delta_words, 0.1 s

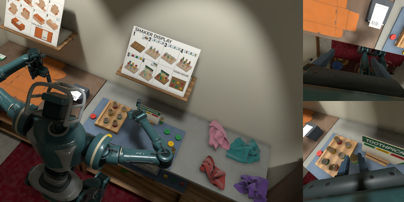R 50 1393 1047, -19 71 68, 96 0 27, 25. L -527 1264 1138, 0 100 0, 92 0 -39, 110. Base. Camera 1566, 9 77 63, 99 -12 0

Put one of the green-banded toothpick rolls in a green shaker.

R left 47 up 7 away 18 tipaway 0 close 5 L right 0 B500500500
